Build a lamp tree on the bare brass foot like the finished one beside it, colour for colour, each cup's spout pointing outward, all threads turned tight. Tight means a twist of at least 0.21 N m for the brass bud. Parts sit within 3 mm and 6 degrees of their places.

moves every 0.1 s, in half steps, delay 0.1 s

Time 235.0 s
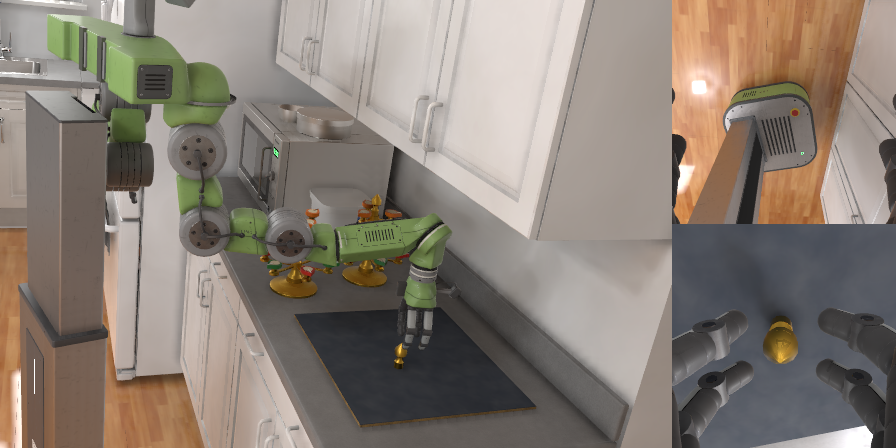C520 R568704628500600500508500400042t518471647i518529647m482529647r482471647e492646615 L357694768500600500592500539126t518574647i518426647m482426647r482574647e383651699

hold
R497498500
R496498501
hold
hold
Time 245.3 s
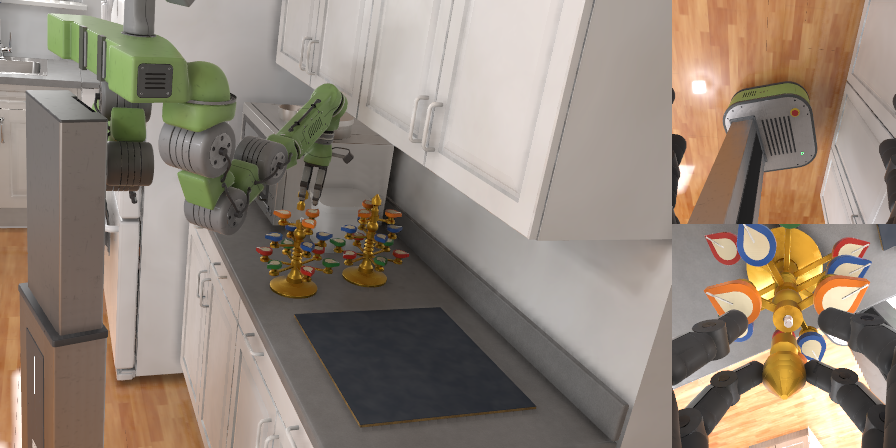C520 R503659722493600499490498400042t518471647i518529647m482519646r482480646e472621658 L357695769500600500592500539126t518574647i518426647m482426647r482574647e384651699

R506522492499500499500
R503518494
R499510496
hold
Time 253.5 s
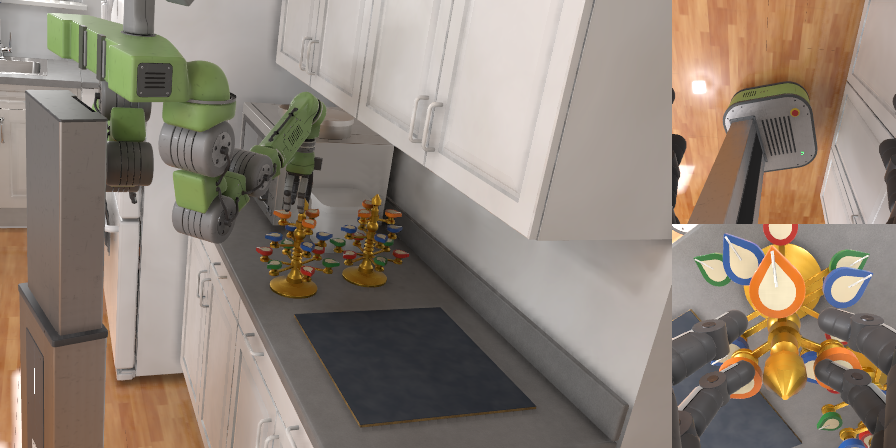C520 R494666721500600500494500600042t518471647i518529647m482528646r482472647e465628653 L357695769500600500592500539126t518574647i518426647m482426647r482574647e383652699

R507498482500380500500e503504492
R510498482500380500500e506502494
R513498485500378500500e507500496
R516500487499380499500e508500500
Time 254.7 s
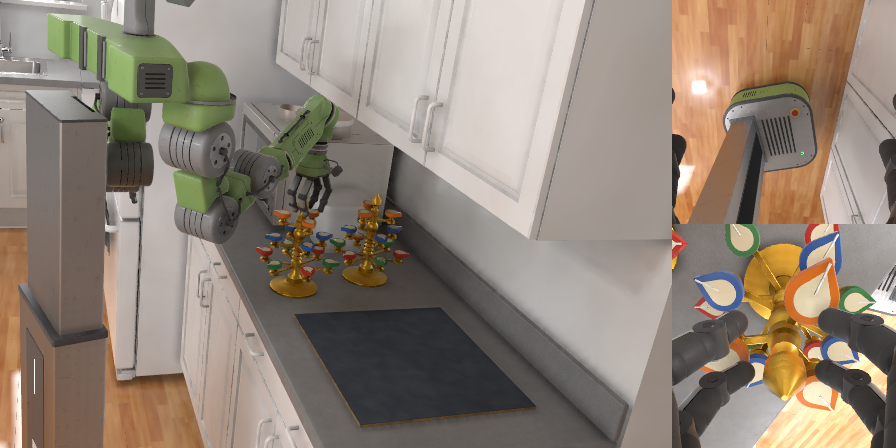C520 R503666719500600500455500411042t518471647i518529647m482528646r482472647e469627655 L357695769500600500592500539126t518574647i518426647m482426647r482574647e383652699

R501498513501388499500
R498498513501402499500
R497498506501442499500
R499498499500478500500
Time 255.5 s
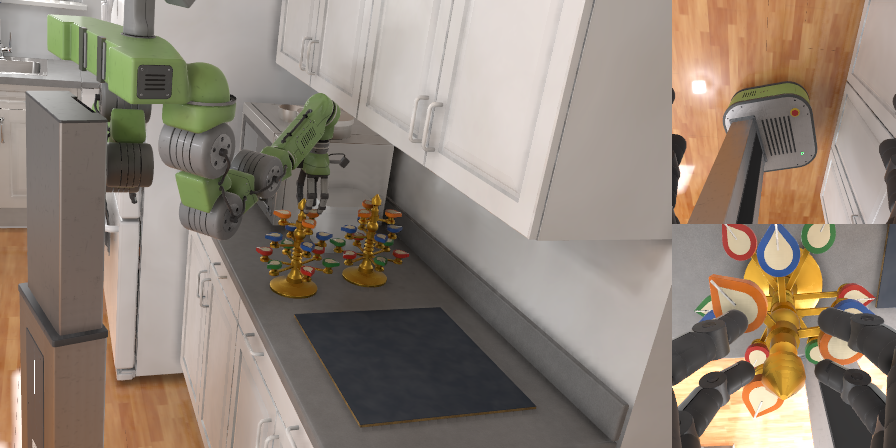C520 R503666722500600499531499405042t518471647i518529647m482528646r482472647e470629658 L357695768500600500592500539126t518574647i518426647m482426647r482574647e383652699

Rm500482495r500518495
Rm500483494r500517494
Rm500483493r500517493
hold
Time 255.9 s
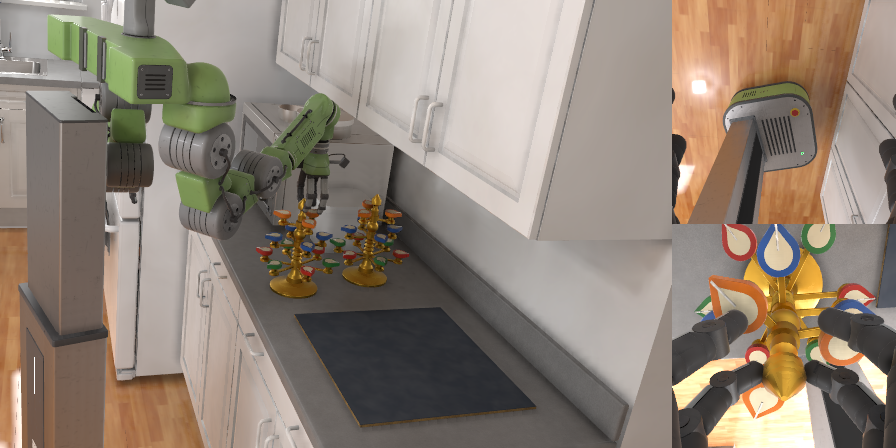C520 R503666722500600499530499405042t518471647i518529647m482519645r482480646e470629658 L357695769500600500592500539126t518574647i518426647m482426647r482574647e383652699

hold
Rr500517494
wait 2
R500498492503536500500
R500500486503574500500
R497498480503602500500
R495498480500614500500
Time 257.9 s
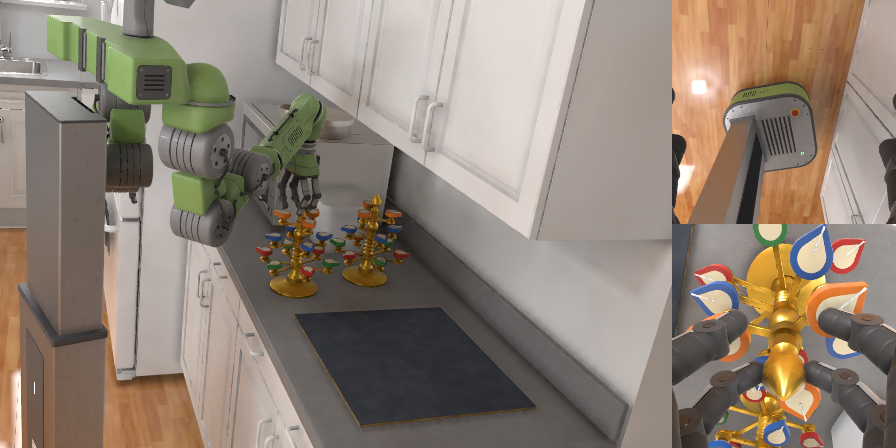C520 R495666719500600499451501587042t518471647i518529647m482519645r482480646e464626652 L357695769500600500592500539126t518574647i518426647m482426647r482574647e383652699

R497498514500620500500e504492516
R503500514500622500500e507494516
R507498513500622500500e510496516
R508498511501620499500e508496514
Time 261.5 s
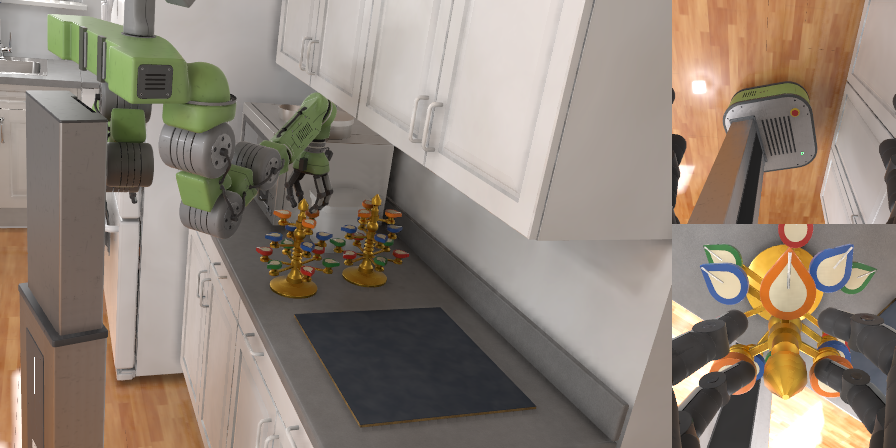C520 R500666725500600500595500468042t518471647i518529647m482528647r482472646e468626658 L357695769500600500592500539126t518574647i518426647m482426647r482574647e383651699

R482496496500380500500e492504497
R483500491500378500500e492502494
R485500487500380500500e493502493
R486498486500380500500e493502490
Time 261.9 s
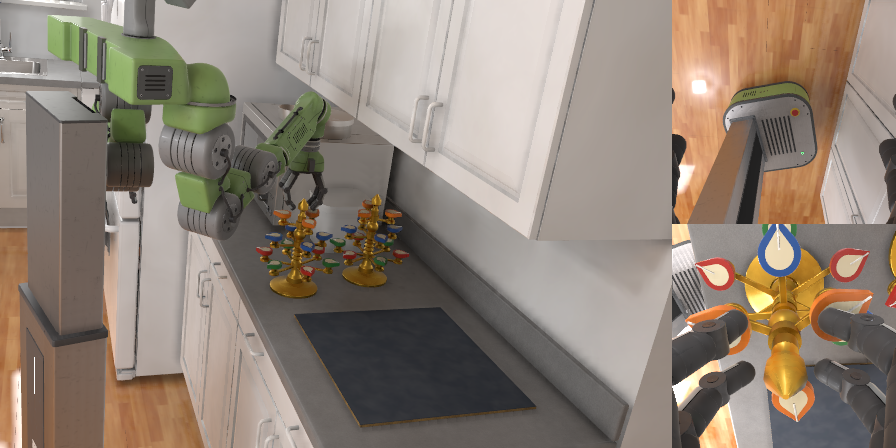C520 R497666725500600500591500542042t518471647i518529647m482528647r482472646e467627658 L357695769500600500592500539126t518574647i518426647m482426647r482574647e384651699

R489498483500380500500e493500490
R492498480500380500500e496502490
R496500479499380501500e497504489
R500500477499378501500e497502489
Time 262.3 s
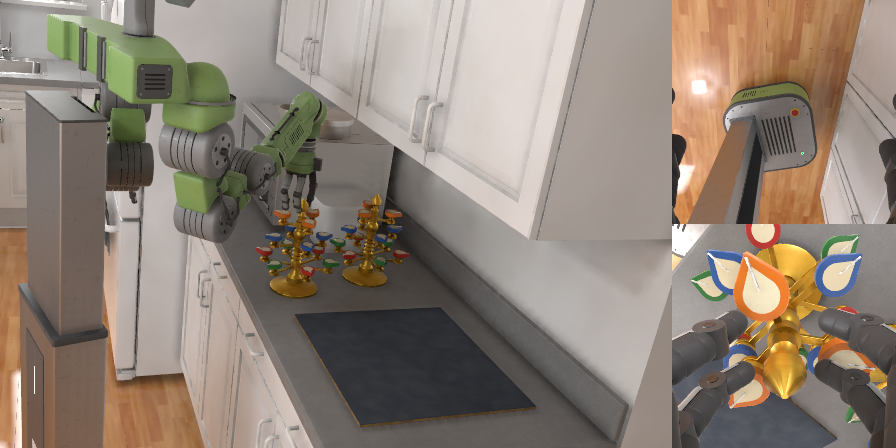C520 R494666722500600500516500599042t518471647i518529647m482528647r482472646e465628654 L357695769500600500592500539126t518574647i518426647m482426647r482574647e384651699

R503498480500378500500e500502489
R507500482500380500500e502504490
R510500482500380500500e504504493
R513498485500380500500e504500496
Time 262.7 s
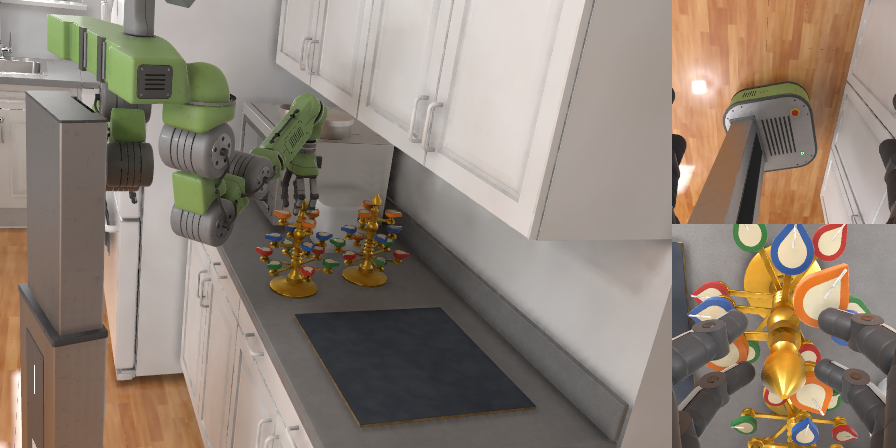C520 R495666718500600500435500576042t518471647i518529647m482528647r482472646e465629652 L357695769500600500592500539126t518574647i518426647m482426647r482574647e384651699

R516498487500378500500e506498497
R517498492499378499500e507496501
R518500496500380500500e510498504
R517498500500380500500e508496506
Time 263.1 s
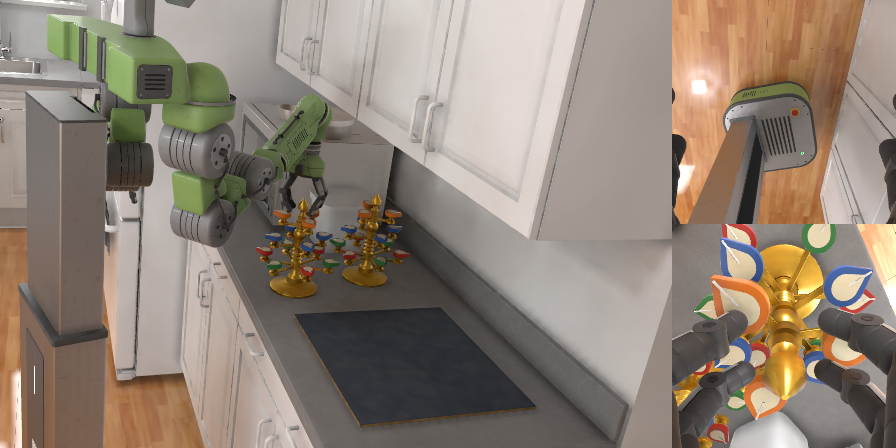C520 R499666717500600499400500499042t518471647i518529647m482528647r482472646e467628652 L357695768500600500592500539126t518574647i518426647m482426647r482574647e384651699

R516498504501378499500e508496509
R513498507501378499500e507496510
R511500509500380500500e508496511
R508498511500380500500e508498514
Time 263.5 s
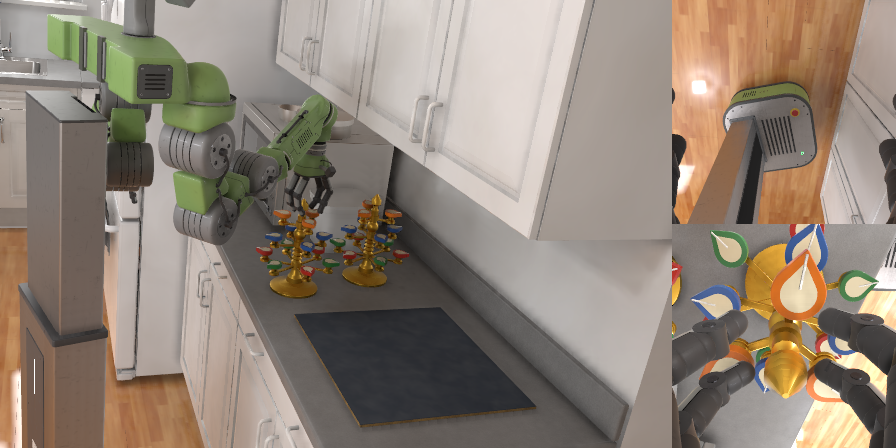C520 R502666718500600499436500423042t518471647i518529647m482528647r482472646e468627654 L357695769500600500592500539126t518574647i518426647m482426647r482574647e384651699

R506498514501380499500e508504517
R501498513501388499500e505514517 Le499500501
R498498510500404500500
R497498506501440501500
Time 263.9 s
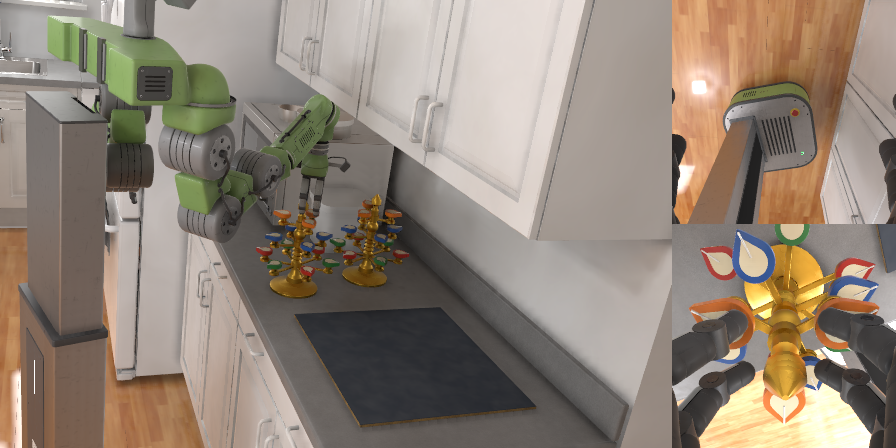C520 R503666722500600500513500401042t518471647i518529647m482528647r482472646e470629657 L357695769500600500592500539126t518574647i518426647m482426647r482574647e383651699

hold
R500498497
hold
Rm500492500r500510500
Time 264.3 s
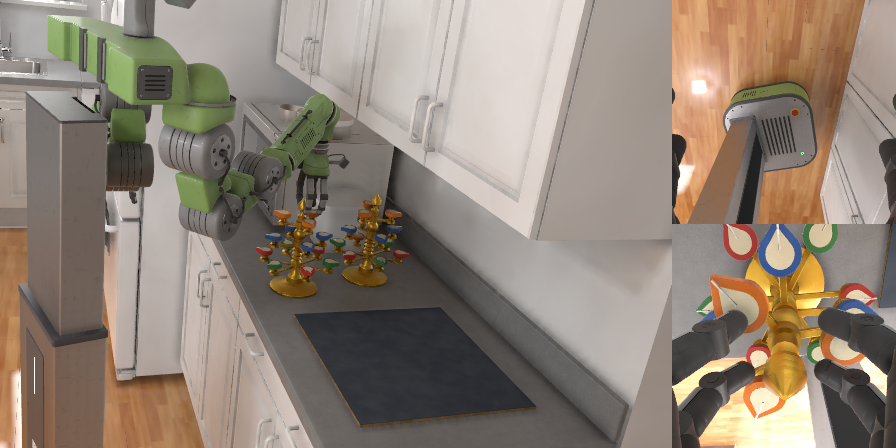C520 R503666722500600500530500405042t518471647i518529647m482528647r482472646e470629658 L357695768500600500592500539126t518574647i518426647m482426647r482574647e384651699

Rm500485497r500515497
Rm500482495r500518495
Rm500483494r500517494
Rm500483493r500517493
hold
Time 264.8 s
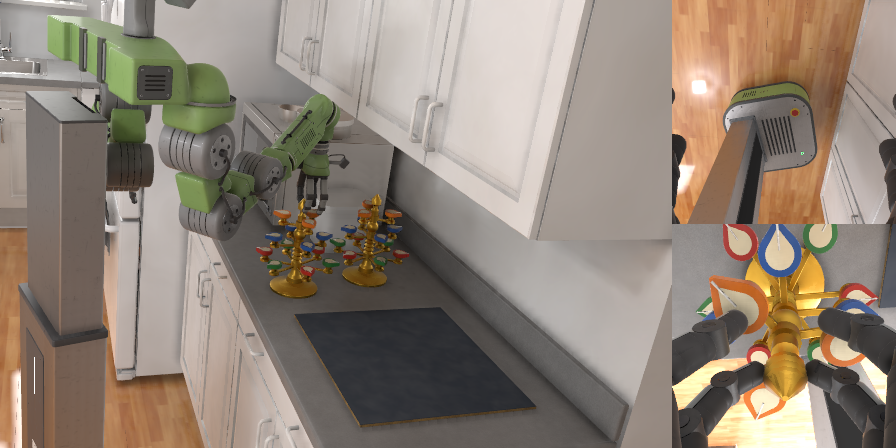C520 R503666723500600500530500405042t518471647i518529647m482520646r482481645e470629658 L357695769500600500592500539126t518574647i518426647m482426647r482574647e384651699

hold
Rm500483494
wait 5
R501496496
hold
hold
R502496490501536499500
R503496483501574499500
R500498480500600500500
R497498480500612500500
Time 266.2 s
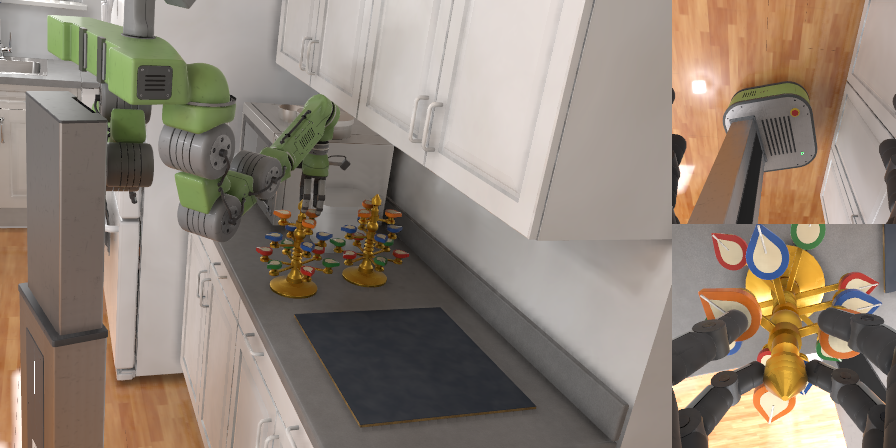C520 R503666721501600501505501400042t518471647i518529647m482520646r482480645e469629656 L357695769500600500592500539126t518574647i518426647m482426647r482574647e384651699

R493498479500620500500e493484484
R490498482500622500500e493496487
R487498484500620500500e494502491
R485498487500620500500e493502493
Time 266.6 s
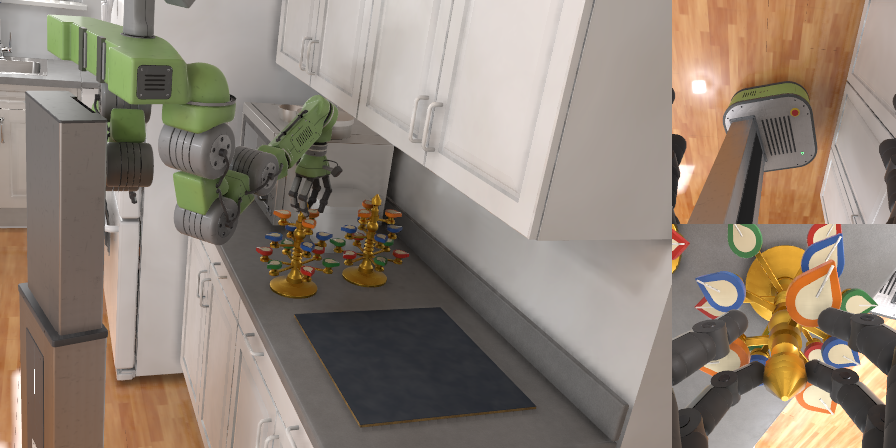C520 R502666718501600500422501437042t518471647i518529647m482520646r482481645e467626652 L357695769500600500592500539126t518574647i518426647m482426647r482574647e384651699

R483498491500620500500e493502496
R482498496501622501500e493502499
R483498500501622501500e493500501
R483496503500622500500e494498503
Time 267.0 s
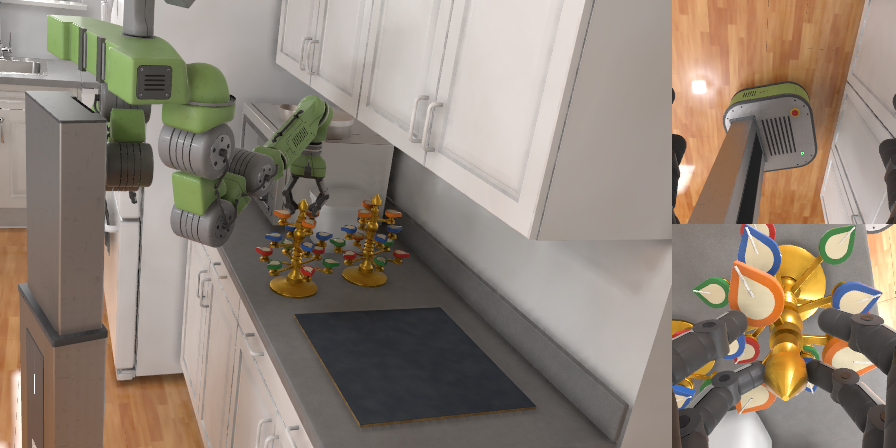C520 R498666717500600500402500519042t518471647i518529647m482520646r482481645e465627651 L357695769500600500592500539126t518574647i518426647m482426647r482574647e384651699

R484496507500620500500e496496507
R489498511500622500500e498498510
R493498513500620500500e501498513
R494496514500620500500e501496513
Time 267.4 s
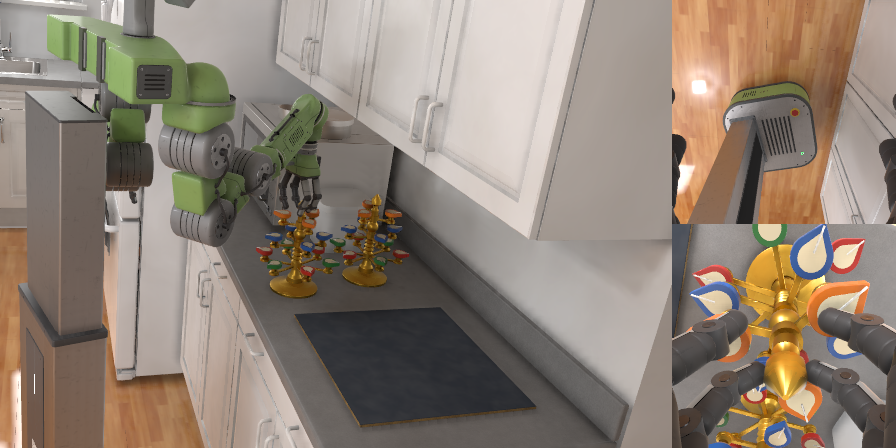C520 R495666718500600499442501582042t518471647i518529647m482520646r482481645e465626652 L357695769500600500592500539126t518574647i518426647m482426647r482574647e384651699

R500498514500622500500e503494514
R504498516501622499500e506494514
R508498514501620499500e506494514
R511498511501620499500e508496514
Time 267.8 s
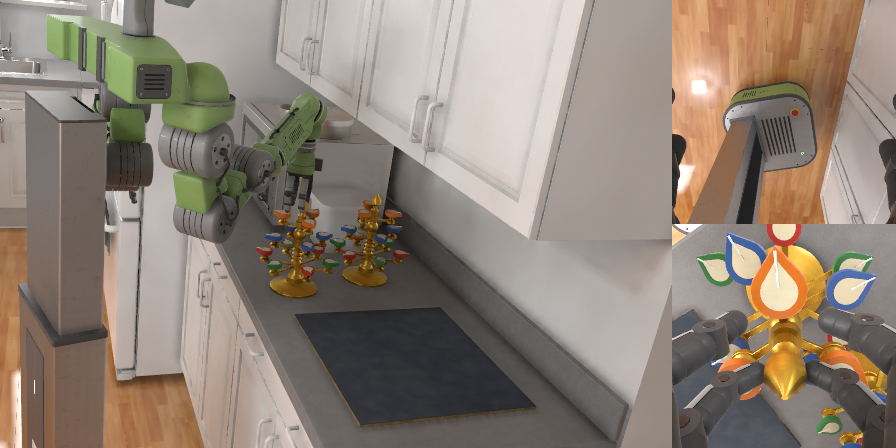C520 R495666723499600499536501593042t518471647i518529647m482520646r482480645e465625655 L357695769500600500592500539126t518574647i518426647m482426647r482574647e384651698

R514496509500620500500e510498513
R517496506500622500500e508498511
R520498503501622499500e507498507
R518498499501620499500e508498506
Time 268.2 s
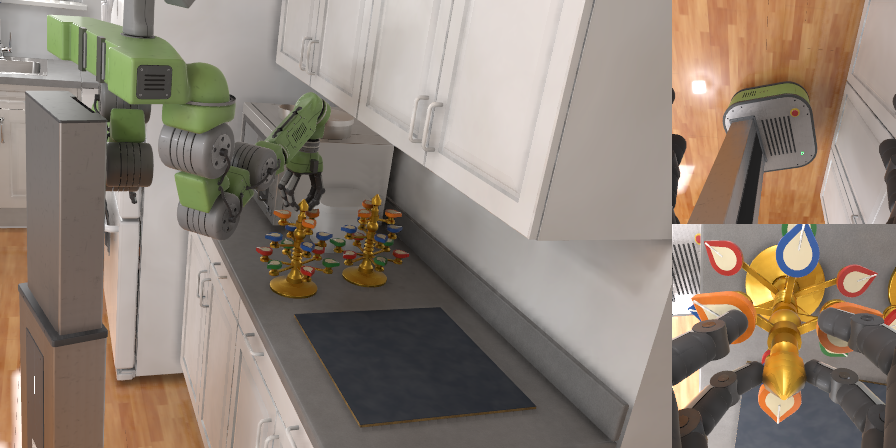C520 R497666725499600500594501533042t518471647i518529647m482519646r482480645e467624657 L357695769500600500592500539126t518574647i518426647m482426647r482574647e384651698

R517496495501620499500e507498501
R517498492500618500500e510496502
R516498490500610500500e507496499
R513496487500596500500e506494497
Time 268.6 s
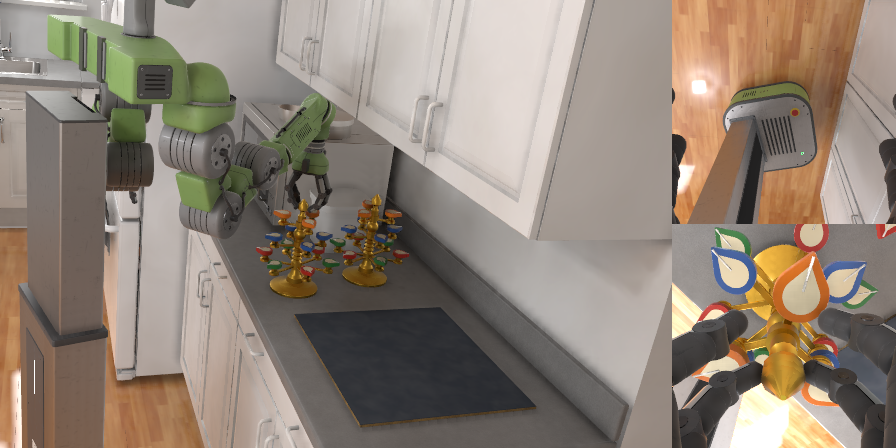C520 R501666725500600500591500459042t518471647i518529647m482519646r482479645e468624657 L357695769500600500592500539126t518574647i518426647m482426647r482574647e384651698

R507496490501560499500e503494497
hold
hold
hold
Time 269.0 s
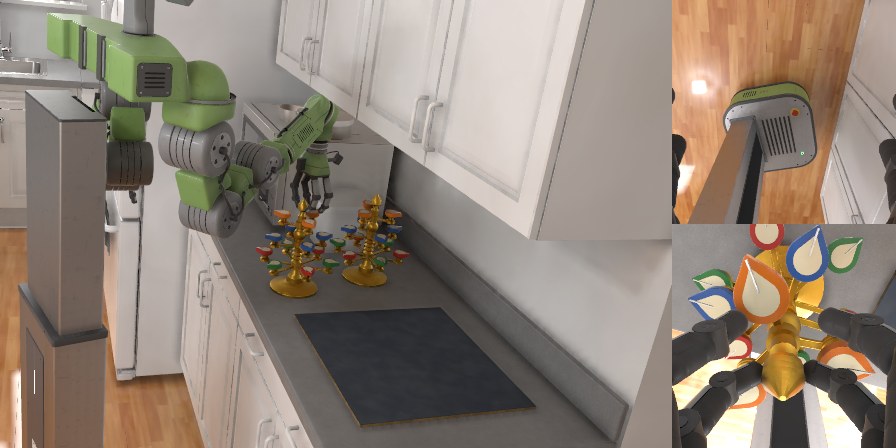C520 R502666724501600501563500423042t518471647i518529647m482519646r482479645e469623656 L357695769500600500592500539126t518574647i518426647m482426647r482574647e384651698

Rm500511500r500489500
Rm500510499
Rm500510499r500489499
Rm500507500r500494500
Rm500502501r500501501
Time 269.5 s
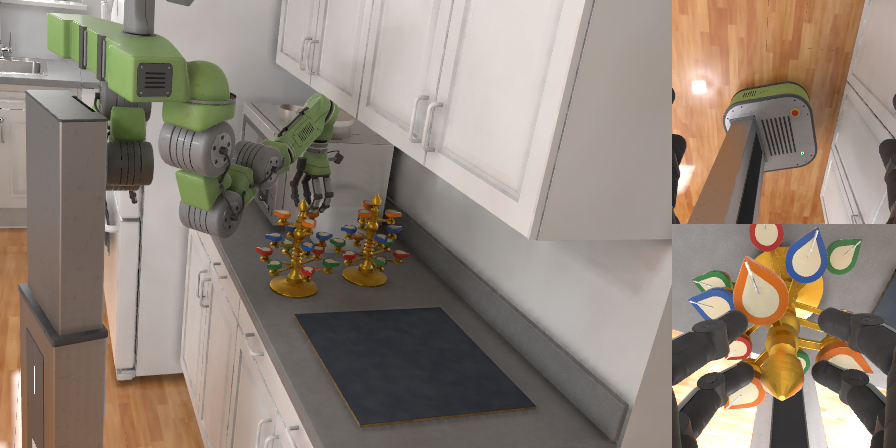C520 R503666724501600501564500423042t518471647i518529647m482528645r482469645e469623656 L357695769500600500592500539126t518574647i518426647m482426647r482574647e384651698

Rm500499501
Rm500498501r500504501
hold
hold
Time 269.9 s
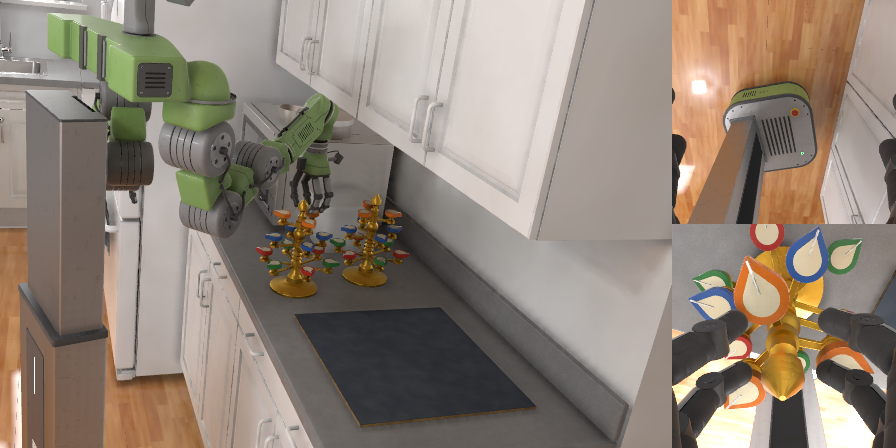C520 R503666724501600501564500423042t518471647i518529647m482528646r482472646e469623656 L357695769500600500592500539126t518574647i518426647m482426647r482574647e384651698

hold
R494500500499464501500
R489500506499426501500
R483500505500398500500
R483498503500388500500
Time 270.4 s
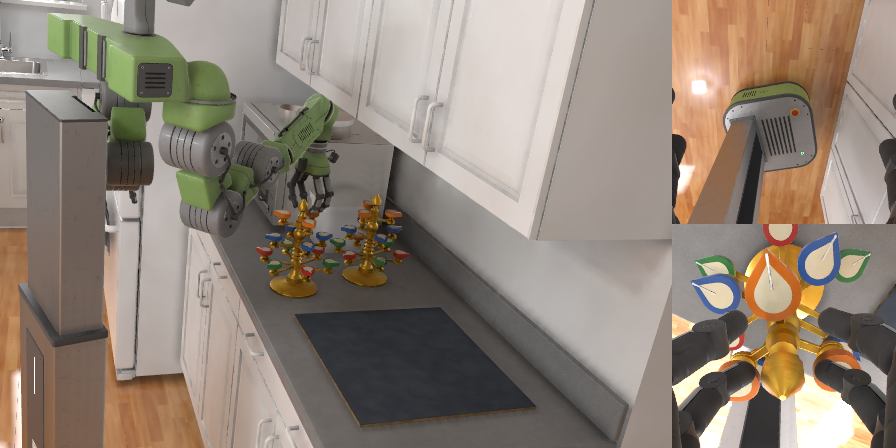C520 R502666725500600500581500442042t518471647i518529647m482528646r482472646e469624658 L357695768500600500592500539126t518574647i518426647m482426647r482574647e384651698

R482498498500380500500
R482498496500380500500
R482500493500380500500
R483498489500380500500
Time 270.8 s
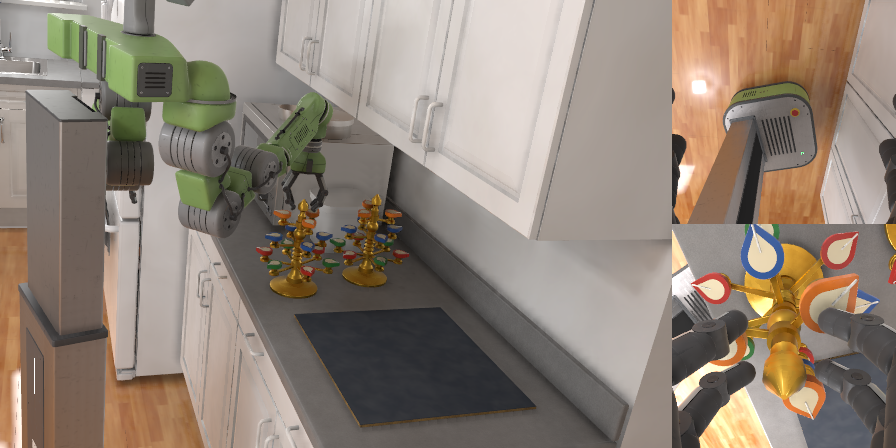C520 R498666725500600500598500521042t518471647i518529647m482528646r482472646e467627658 L357695769500600500592500539126t518574647i518426647m482426647r482574647e384651698

R485498484500380500500
R487498481500378500500
R492500480499380501500
R496500479499380501500
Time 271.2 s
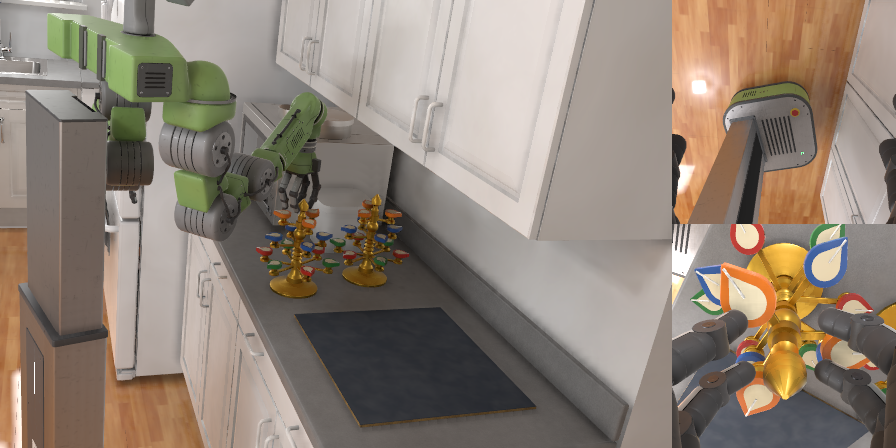C520 R495666723500600500537500593042t518471647i518529647m482528646r482472646e466632656 L357695769500600500592500539126t518574647i518426647m482426647r482574647e384651698

R502500479500380500500
R504498479500380500500
R509498480500380500500
R510498482499378499500
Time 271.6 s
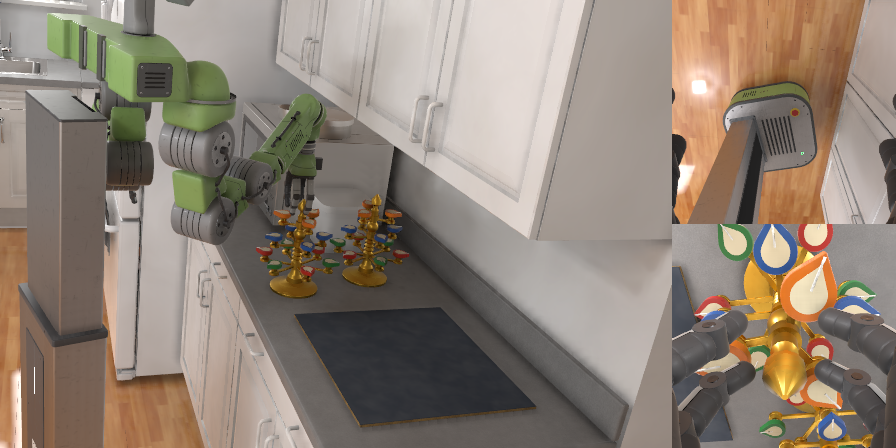C520 R495666719500600500453500588042t518471647i518529647m482528646r482472646e465632653 L357695769500600500592500539126t518574647i518426647m482426647r482574647e384651698

R513500485499378499500
R514500489500380500500
R517500492500380500500
R518498496500378500500
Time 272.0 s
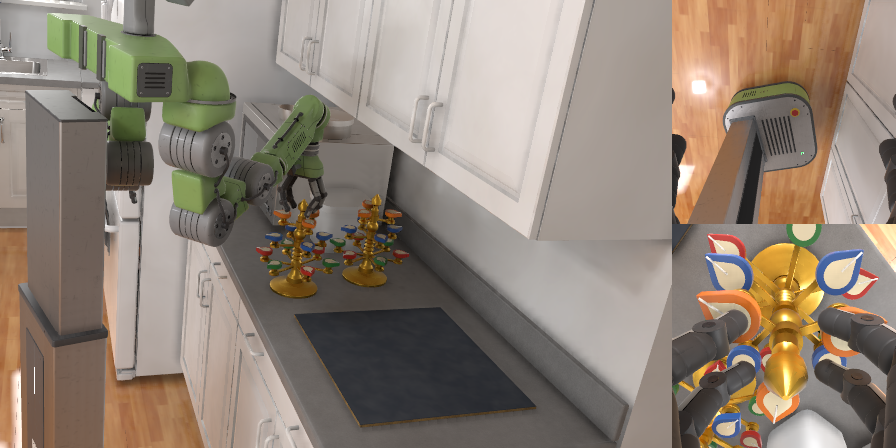C520 R498667717500600500402500521042t518471647i518529647m482528646r482472646e466632652 L357695769500600500592500539126t518574647i518426647m482426647r482574647e384651699

R517498500500378500500
R516498504500378500500
R513498507501380499500
R513498510501380499500
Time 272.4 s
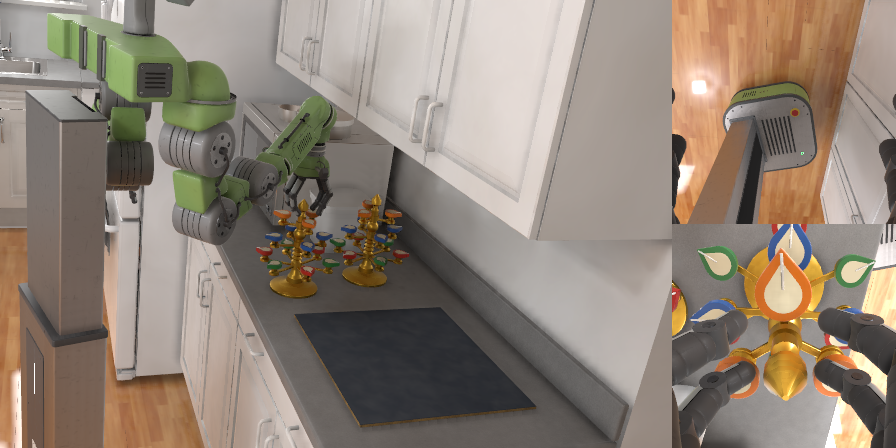C520 R502666718500600500421500438042t518471647i518529647m482528646r482472646e469632654 L357695769500600500592500539126t518574647i518426647m482426647r482574647e384651698

R508498511501380499500
R506498514501380499500
R501498513500388500500
R498498510500404500500
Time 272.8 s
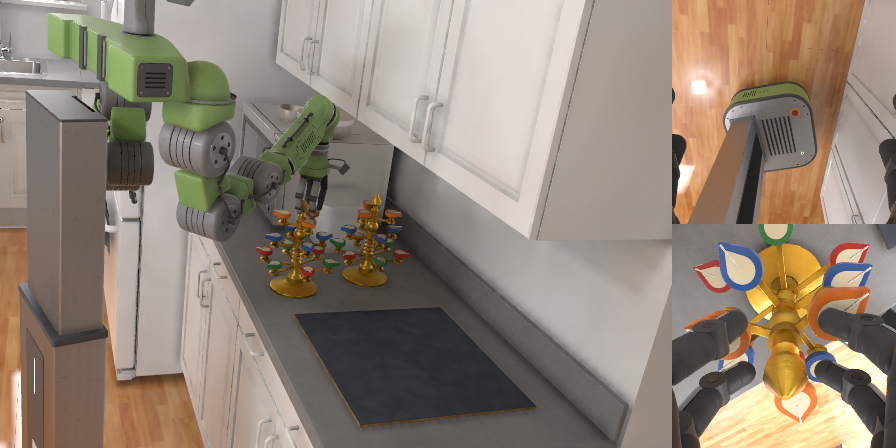C520 R503667721500600500495500400042t518471647i518529647m482528646r482472646e470632657 L357695769500600500592500539126t518574647i518426647m482426647r482574647e384651698

R497498506501442499500
R497500500501478499500
hold
hold
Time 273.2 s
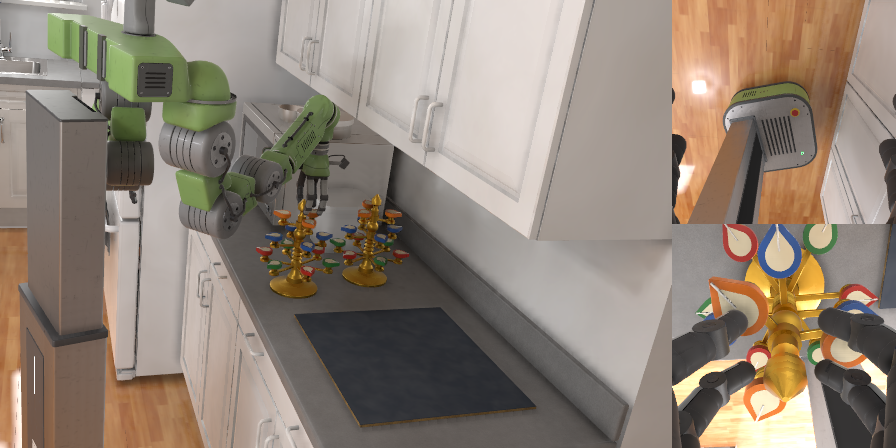C520 R503667723500600500530500405042t518471647i518529647m482528646r482472646e470632658 L357695769500600500592500539126t518574647i518426647m482426647r482574647e384651698

Rm500492500r500510500
Rm500486498r500515497
R500498497m500482495r500517495
Rm500483494r500517494
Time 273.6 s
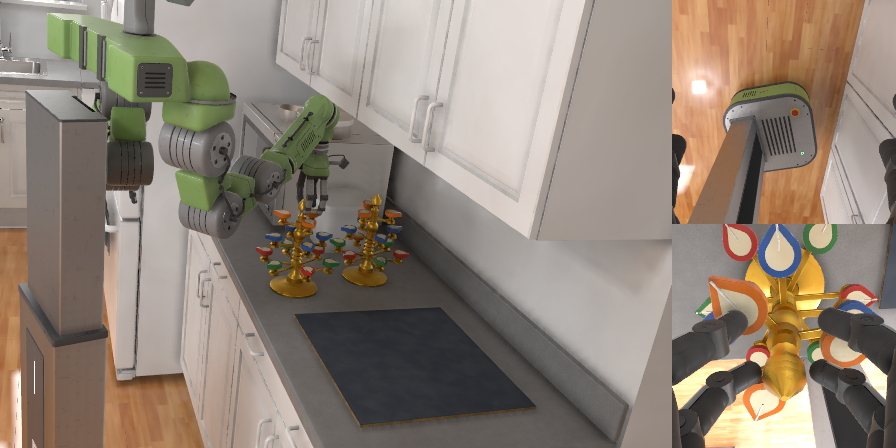C520 R503667722500600500530500405042t518471647i518529647m482522646r482479646e470632658 L357695768500600500592500539126t518574647i518426647m482426647r482574647e384651698

Rm500483493r500517493
hold
Rm500483494
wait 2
R502496490501536501500
R502496484501574501500
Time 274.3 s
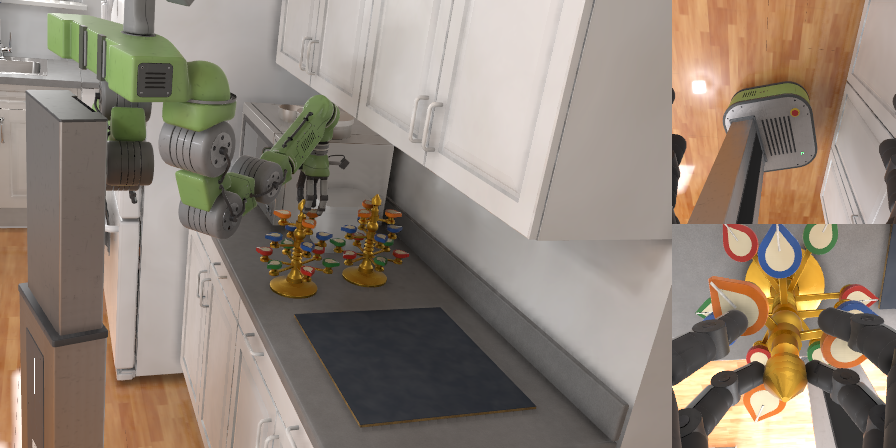C520 R503667722500600500521500402042t518471647i518529647m482520646r482481645e470632658 L357695769500600500592500539126t518574647i518426647m482426647r482574647e384651698

R499496479500602500500
R496496479500614500500
R493496479500618500500
R489496480501620501500
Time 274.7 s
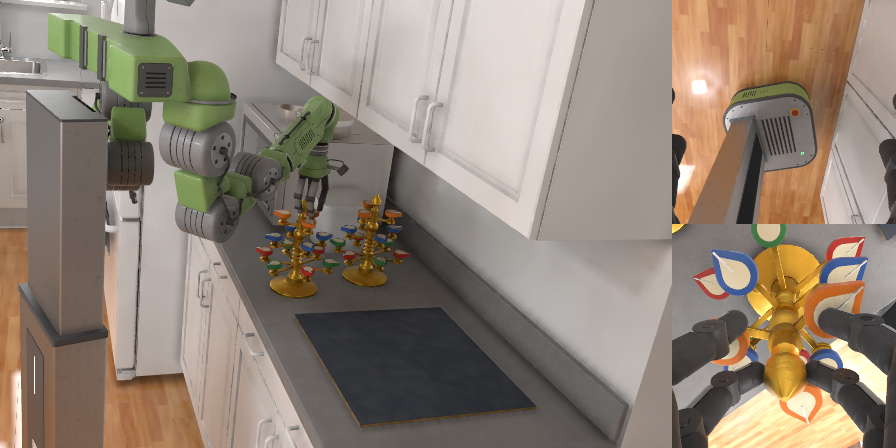C520 R503667719500600500447501416042t518471647i518529647m482520646r482480645e468628653 L357695769500600500592500539126t518574647i518426647m482426647r482574647e384650698

R485496484501622501500e490486484
R485496487500620500500e492498491
R483496491500620500500e492502497
R482496496500620500500e492500497
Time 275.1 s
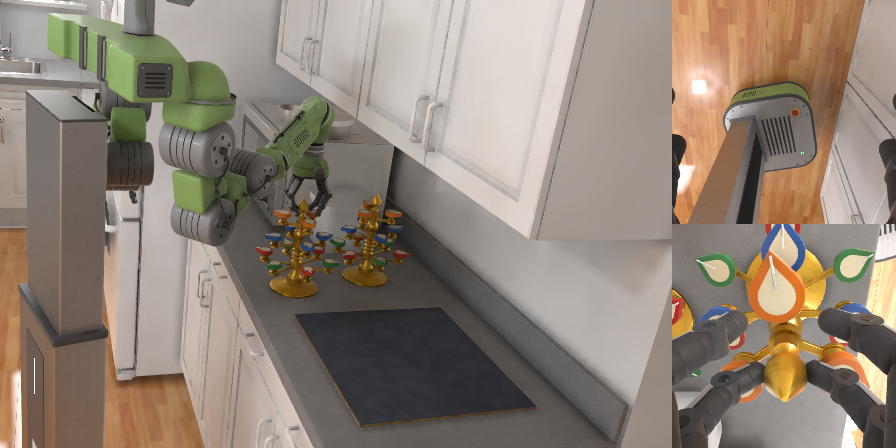C520 R499667717501600500401501486042t518471647i518529647m482520646r482481645e466627650 L357695769500600500592500539126t518574647i518426647m482426647r482574647e384651698

R482496498501622501500e492498500
R483496503501622501500e493498504
R484496507500622500500e496498507
R487496510500622500500e498498513
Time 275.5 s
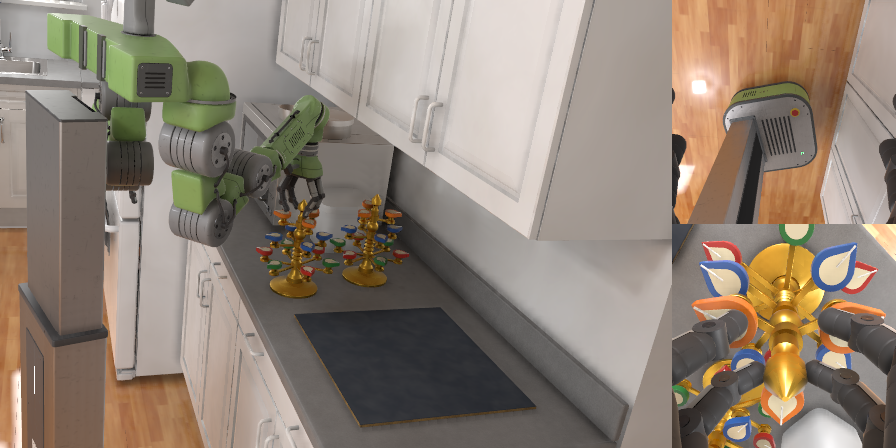C520 R496667718501600500426501567042t518471647i518529647m482520646r482481645e464627651 L357695769500600500592500539126t518574647i518426647m482426647r482574647e384651698

R490496513500622500500e500496514
R494496514500620500500e503494514
R500496514501620499500e504492516
R503496514501622499500e506492514
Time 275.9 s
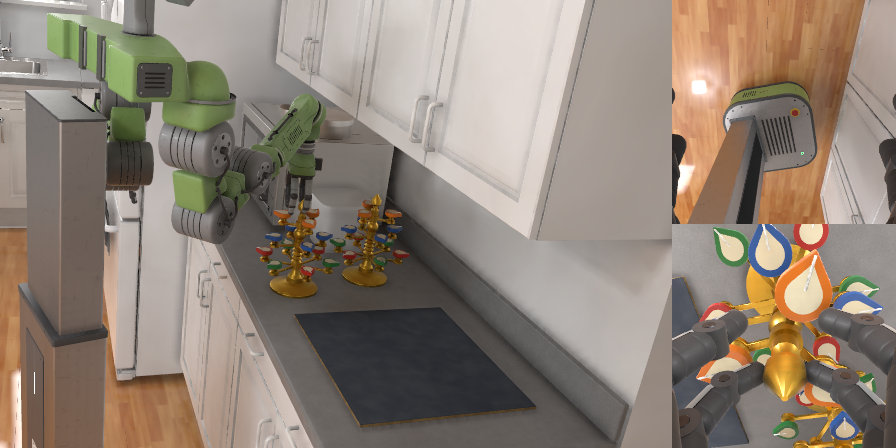C520 R494667721500600499503501600042t518471647i518529647m482520646r482480645e465626654 L357695769500600500592500539126t518574647i518426647m482426647r482574647e384650698

R507496513501622499500e507494516
R511496511501620499500e510494516
R514496509501622499500e510496513
R517496506500620500500e511496511
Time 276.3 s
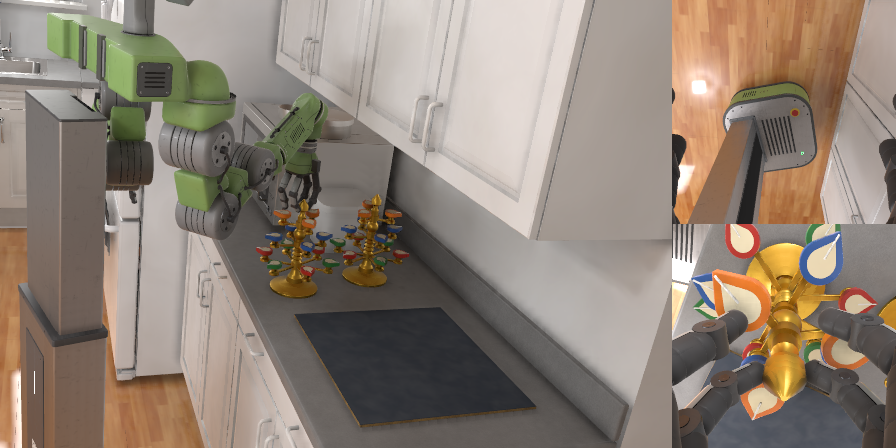C520 R496667725500600499579501562042t518471647i518529647m482520646r482480645e466624657 L357695769500600500592500539126t518574647i518426647m482426647r482574647e384650698

R518496502500620500500e511496509
R518496499501622499500e511496506
R518496493501622499500e508498503
R518496490500620500500e510496502
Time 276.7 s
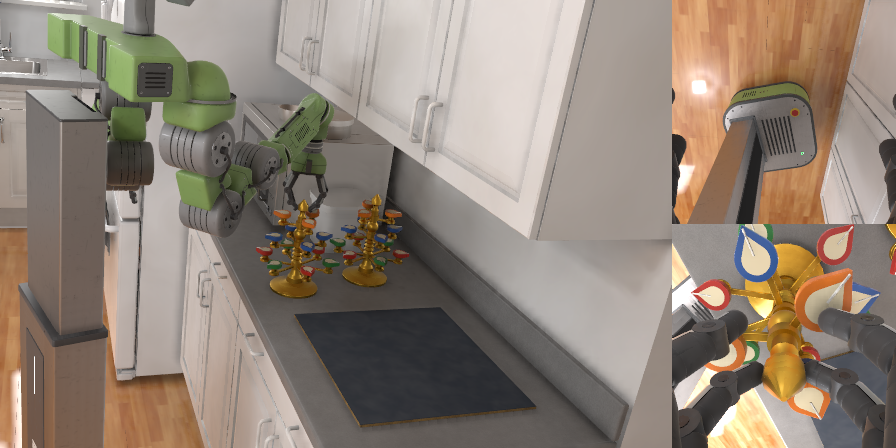C520 R499667726499600500600501490042t518471647i518529647m482519646r482480645e468624658 L357695769500600500592500539126t518574647i518426647m482426647r482574647e384651698

R516496487500610500500e507492499
R511496486500596500500e506494497
R507496490500560500500e504498499
Re503498503
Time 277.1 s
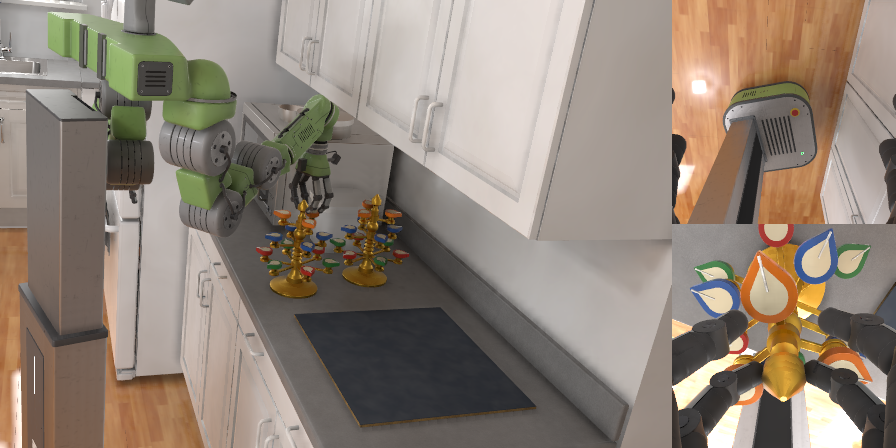C520 R502667724499600500565501424042t518471647i518529647m482519646r482480645e469624657 L357695769500600500592500539126t518574647i518426647m482426647r482574647e384650698

hold
hold
Rm500511500r500489500
Rm500510499r500490499
Rm500510499r500490499
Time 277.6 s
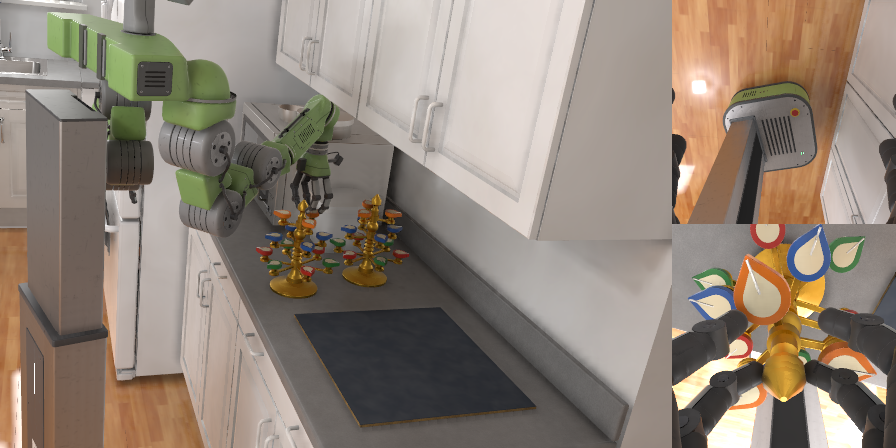C520 R502667724499600500564501423042t518471647i518529647m482522645r482477645e469623657 L357695769500600500592500539126t518574647i518426647m482426647r482574647e384650698

Rm500507500r500493500
Rm500501501r500499501
Rr500502502
Rm500498501
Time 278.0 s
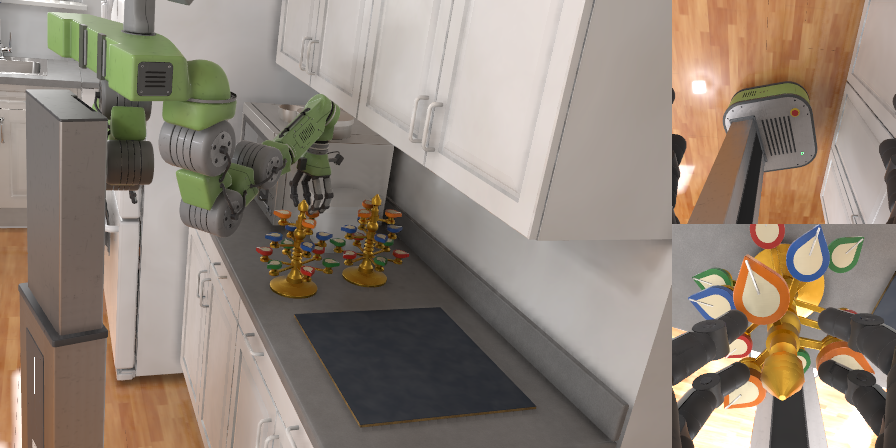C520 R503666724499600500564501423042t518471647i518529647m482530646r482470646e469623657 L357695769500600500592500539126t518574647i518426647m482426647r482574647e384650698

R499500496m500498501
hold
Rr500501500
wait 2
R494498500500466497500
